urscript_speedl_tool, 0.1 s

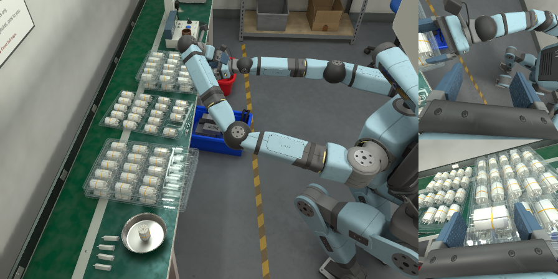R -14 997 1389, -95 27 15, 16 0 99, 82. L 22 841 1252, 67 64 39, 71 -37 -60, 82. Camera 1119, -1 73 69, 100 1 0

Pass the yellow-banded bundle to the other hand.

speedl(in_tool([0.000, 0.001, 0.000, 0.08, 0.00, -0.02]), a=5) # right
rq_move(141) # right
speedl(in_tool([0.000, 0.000, 0.000, 0.00, 0.00, 0.00]), a=5) # left
rq_move(34) # left
